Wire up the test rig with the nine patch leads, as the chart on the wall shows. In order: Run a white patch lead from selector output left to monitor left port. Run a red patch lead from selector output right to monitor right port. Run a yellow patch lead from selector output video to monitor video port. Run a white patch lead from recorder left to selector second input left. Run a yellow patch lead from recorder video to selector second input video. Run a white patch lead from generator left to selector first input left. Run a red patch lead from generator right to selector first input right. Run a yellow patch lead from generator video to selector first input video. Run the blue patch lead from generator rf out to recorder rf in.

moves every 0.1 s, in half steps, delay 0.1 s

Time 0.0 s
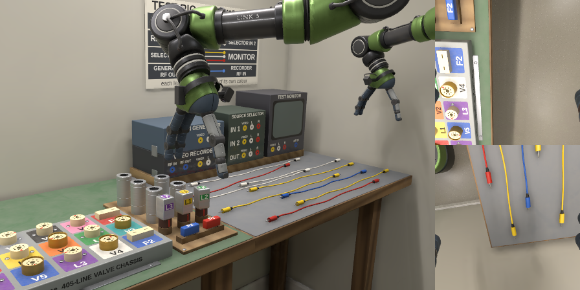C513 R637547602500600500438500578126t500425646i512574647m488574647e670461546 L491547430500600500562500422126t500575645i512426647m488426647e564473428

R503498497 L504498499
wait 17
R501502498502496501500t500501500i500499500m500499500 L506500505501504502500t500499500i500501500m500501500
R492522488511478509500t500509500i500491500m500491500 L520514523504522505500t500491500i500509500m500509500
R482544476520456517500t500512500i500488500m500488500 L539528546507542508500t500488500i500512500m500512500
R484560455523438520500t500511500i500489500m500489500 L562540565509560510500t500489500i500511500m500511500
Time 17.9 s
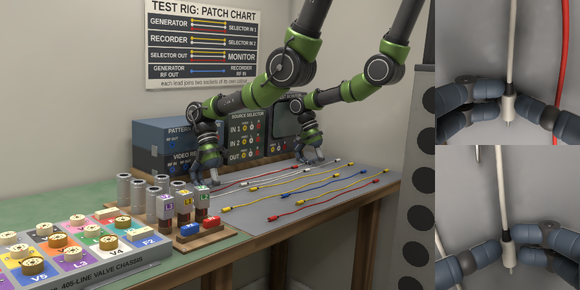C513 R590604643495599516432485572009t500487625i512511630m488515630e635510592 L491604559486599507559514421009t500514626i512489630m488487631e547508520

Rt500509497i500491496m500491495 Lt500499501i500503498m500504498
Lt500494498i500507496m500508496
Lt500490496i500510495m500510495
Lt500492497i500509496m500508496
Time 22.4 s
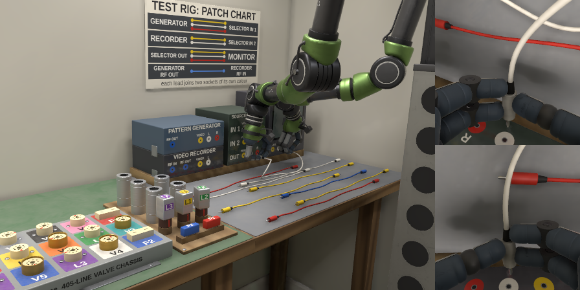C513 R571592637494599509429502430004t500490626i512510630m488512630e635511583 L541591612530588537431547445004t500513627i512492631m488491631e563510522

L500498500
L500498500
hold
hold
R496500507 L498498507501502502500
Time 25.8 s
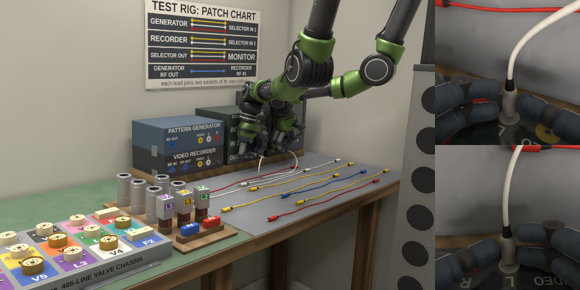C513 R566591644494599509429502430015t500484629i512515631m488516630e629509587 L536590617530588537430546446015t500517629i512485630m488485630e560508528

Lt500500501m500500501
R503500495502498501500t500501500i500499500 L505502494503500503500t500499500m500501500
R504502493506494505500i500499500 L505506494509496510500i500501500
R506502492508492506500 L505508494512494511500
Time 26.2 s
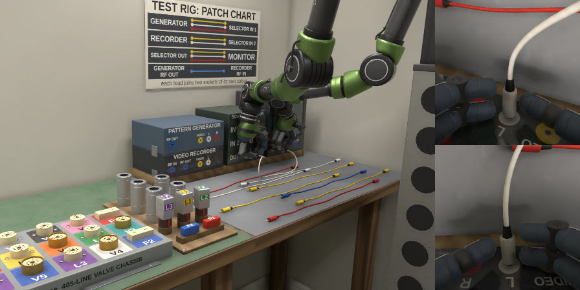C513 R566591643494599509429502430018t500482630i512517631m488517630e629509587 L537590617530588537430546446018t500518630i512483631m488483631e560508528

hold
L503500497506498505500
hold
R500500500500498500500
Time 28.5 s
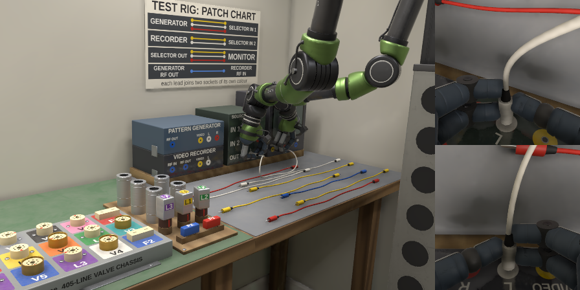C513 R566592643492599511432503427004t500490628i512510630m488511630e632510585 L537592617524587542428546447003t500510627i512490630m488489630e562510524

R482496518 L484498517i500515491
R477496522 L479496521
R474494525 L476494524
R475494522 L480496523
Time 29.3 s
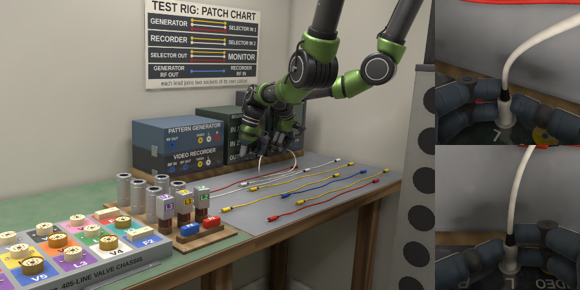C513 R566592644493599511432503427003t500490627i512510630m488512630e628509587 L536592618524587543428546448003t500510627i512490630m488488630e561509526

R502496493 L505496496
R501496491 L506496494
R502496493
hold
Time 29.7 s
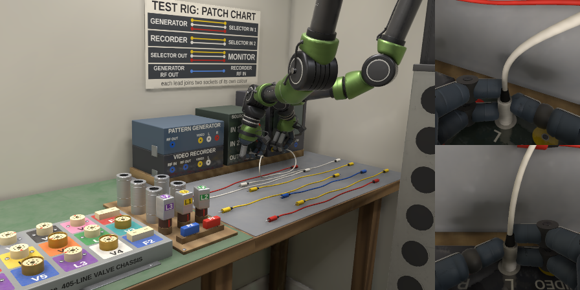C513 R566592644493599511432503427003t500490627i512510630m488512630e630510586 L536592618524587543428546448003t500510627i512490630m488488630e562510524

hold
Rt500519486 Lt500482487m500518490
Rt500513491i500489493m500487493 Lt500487491i500510493m500512493
Rt500501498i500499498m500497498 Lt500499499i500500498m500502498
Rt500493502i500506500m500505500 Lt500507502i500493500m500495500
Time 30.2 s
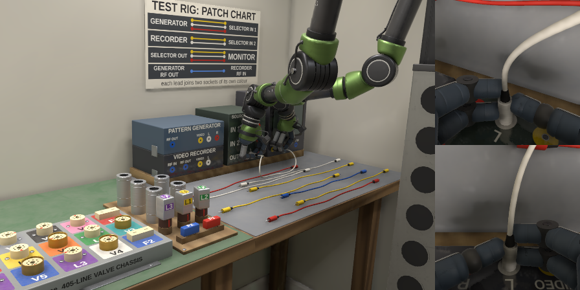C513 R566592644493599511432503427004t500490627i512510630m488512631e630510586 L536592618524587543428546448004t500510627i512490630m488488630e562510524

Rt500492502i500508500m500506500 Lt500508502i500493500m500494500
Rt500492502i500508500m500506500 Lt500508502i500493501m500494500
Rt500496501i500504500m500503500 Lt500504501i500497500m500497500
Rt500499500i500501500 Li500499500
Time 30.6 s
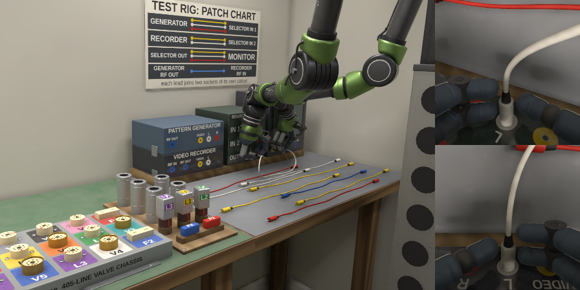C513 R566592643493599511432503427017t500482629i512517630m488517631e631510586 L537591617524587543428546448017t500518629i512483630m488483630e562510524

R501496498 L499498498t500499500m500501500
R506482492m500499500 L500484487
R512468486500502500500 L501472475
R515462481500504500500 L499466463500494500500
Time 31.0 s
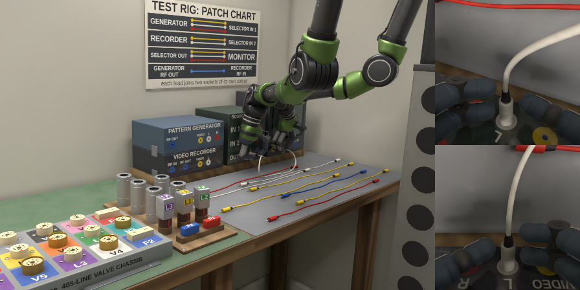C513 R566591643493599510432503427019t500481629i512518630m488517631e632510585 L537590616524587543428546447019t500518629i512482630m488483630e563510522

R518464476499510502500 L494468452498488501500
R522470468499522504500 L485472431496476499500
R528474460498532507500 L474474410493464498500
R535476450497544509500 L464476381491448497500
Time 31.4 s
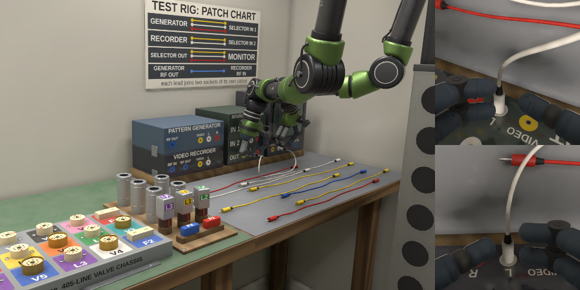C513 R569585639492599511426501433019t500481629i512518630m488517631e637512582 L535585608520588544433545441018t500518629i512482630m488483630e566512512

R540476440498554513500 L458476362489438497500
R543478435498560515500 L454476349487432498500
R543480436500564519500 L449478348485428498500
R534488446501564525500 L442486352484426496500
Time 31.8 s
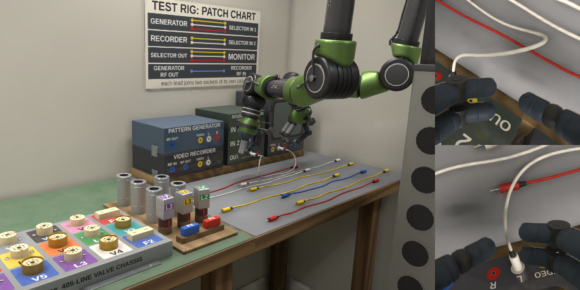C513 R575581629488598513409494458019t500481629i512518630m488517631e645513578 L527581585507590543459542419018t500518629i512482630m488483630e571513498

R523496459503566530500 L432496362484424496500
R507508475501566529500 L422506375484422496500
R495516491496568526500 L413516387484422496500
R481526506491568519500 L404526400482422497500
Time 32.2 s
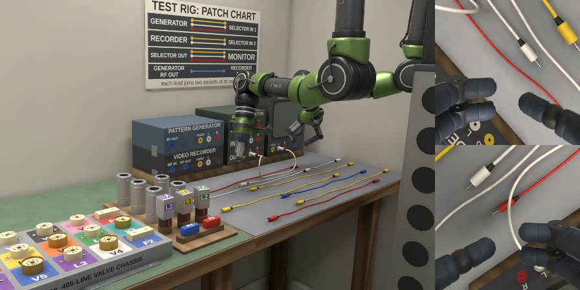C513 R578581623478595521402479494019t500481629i512518630m488517631e651513575 L516581563492593535498535406018t500518629i512482630m488483630e576513494

R469532516487568512500 L397534408482422497500
R461534522485568507500 L392538414482420497500
R460536525484568503500 L391540416482420497500
R460536527487568504500 L391538416484420496500
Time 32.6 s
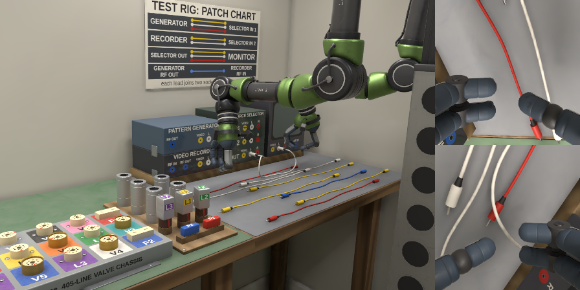C513 R573586625480595522410473533019t500481629i512518630m488517631e642512580 L498587547481596520541526413018t500518629i512482630m488483630e568513502

R463534524490566507500 L398536420485426498500
R474524518494548508500 L427524441489446499500
L463512467
hold
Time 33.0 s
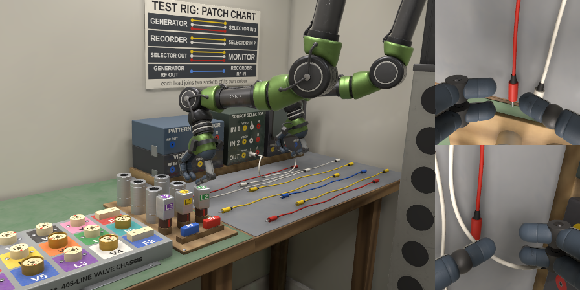C513 R567592629485596523427473563019t500481629i512518630m488517631e635511585 L482592535478598505572519433018t500518629i512482630m488483630e557512507

L499498498498498501500
hold
hold
hold
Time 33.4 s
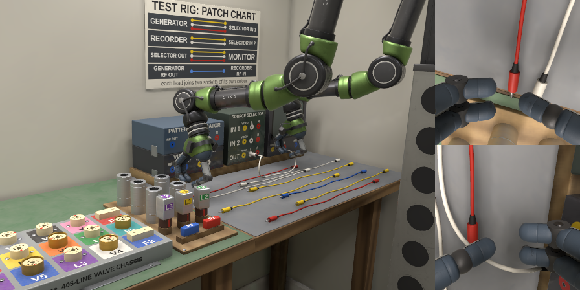C513 R567592630484596523428473564019t500481629i512518630m488517631e635511585 L482592534478598503573518435018t500518629i512482630m488483630e556512507

L502498499
R504502499499502498500 L502500499
R520512496496510495500 L501510498498500492500
R538526495491520490500 L499524498495500485500
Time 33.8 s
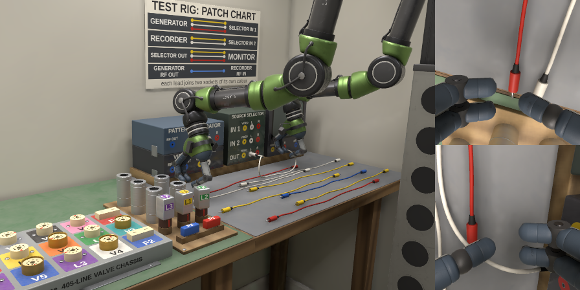C513 R567592630485596523429473565019t500481629i512518630m488517631e635511585 L482593534478598503573518434018t500518629i512482630m488483630e555512508

R553538494485530486500 L498534499492500480500
R555542496485532484500 L496538499492500480500
R541542496488524489500 L498538499
R526542496 L499536498498500492500
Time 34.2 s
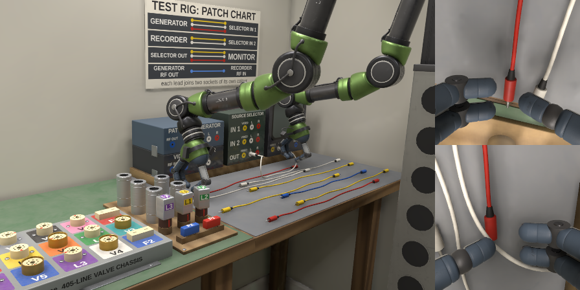C513 R575598629495598518438483576020t500481629i512518630m488519631e634510587 L481599534489599499575507434018t500518629i512482630m488483630e546509512

R516536497 L503530497
R510528499 L504520499
R500518494m500496499
R490512488t500502499i500499500m500497499
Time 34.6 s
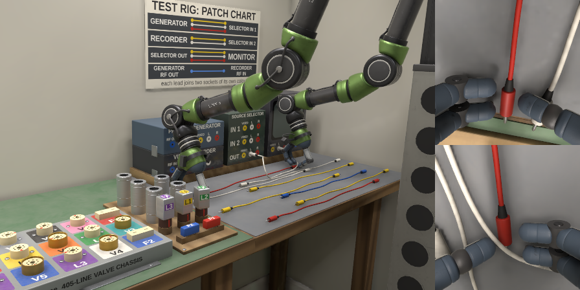C513 R576603628497598517440484578021t500481629i512518630m488520631e633510588 L481603533491600498575505434017t500517628i512482630m488483630e543508513

R482508482t500504498i500497499m500495498 Lt500502501
R478506482t500506497i500496498m500494497 Lt500503502
R481504485m500495498
R489502491t500502500i500498500 L504502499t500503502
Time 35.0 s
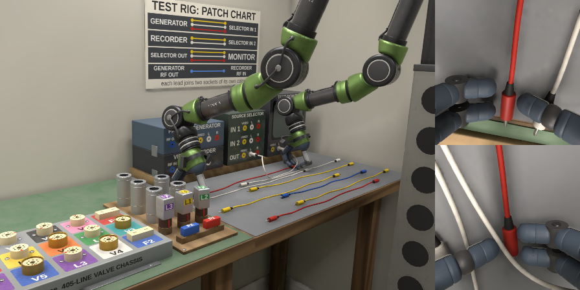C513 R575604626497599517441485579014t500485627i512516629m488517630e631510588 L481604534491600498575505434017t500517628i512482630m488483630e542508514

R496508495t500494504i500503502m500502502 L504510499t500503502
R499514498t500492505i500503502 L503516497
R499516498t500491505 L504516499t500504502
Rt500490506 Lt500505503
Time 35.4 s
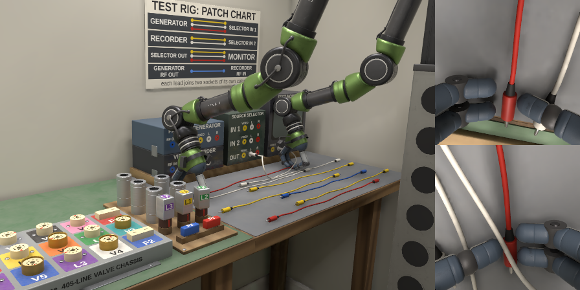C513 R573604625497599516440486579011t500487626i512516630m488516630e630509589 L481604534491600498575505434016t500516628i512482630m488483630e542508514

Rt500488507 L502514499t500506504
Rt500487508i500501501 Lt500506505
R501514498t500486508 Lt500506506i500500501
Rt500485509
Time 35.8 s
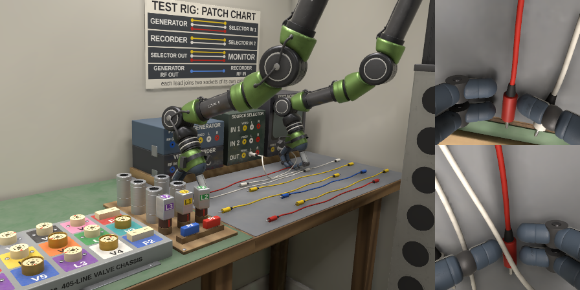C513 R573604625497599515440486579013t500486625i512517630m488517631e629509589 L481604534492600498575505434016t500517627i512483630m488483630e541507514

Rt500498506i500496501m500495500 Lt500499503i500504500m500505500
Rt500500504i500495500 Lt500498502i500505500
Rt500500504m500495500 Lt500498502m500505500
Rt500501504i500495500m500500499 Lt500498502i500504500m500505500
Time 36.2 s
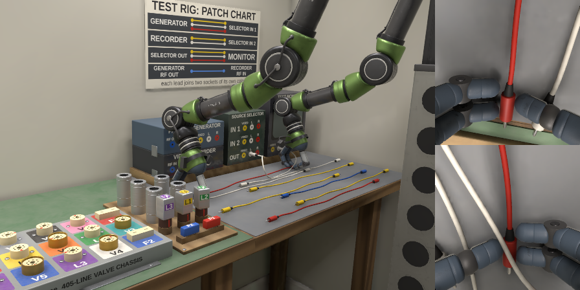C513 R573604625497599515440486579009t500488626i512515630m488513631e629509589 L482604533492600498575505434010t500514627i512486630m488487630e541507514

Ri500495500 Li500504501m500500501
Rt500496503i500500501m500499499 Lt500503503i500504501m500499500
R498516501t500500501i500496498m500494498 Li500504501
Rt500505497i500492496m500490496 Li500505500
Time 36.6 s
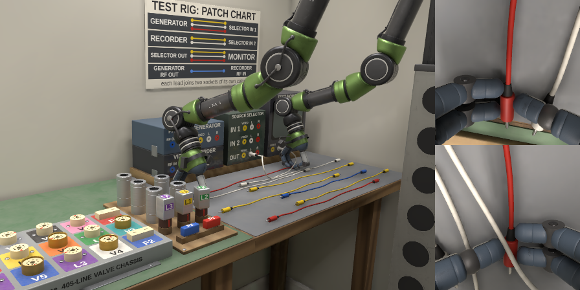C513 R573604625497599515441486579008t500489626i512514630m488514630e629509589 L482604534492600498575505434009t500514627i512489630m488487631e541508514

Rt500509496i500490495m500489495
Lt500502502i500500501
Lt500497500i500502499m500504498
Rt500507498 Lt500493497i500506497m500508496
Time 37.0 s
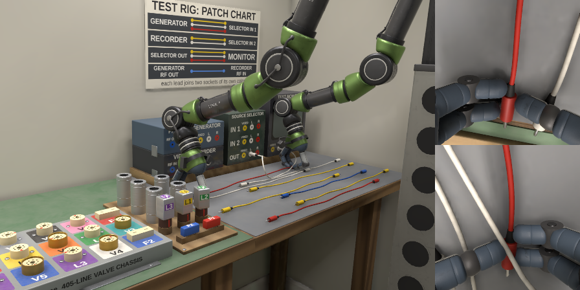C513 R573605625497599516441486579004t500491624i512513628m488512629e629509589 L481604534492600498575505434008t500514627i512491630m488487630e542508514

Lt500489494i500509495m500510494
Lt500491496m500508496
Lm500508496
Li500508497
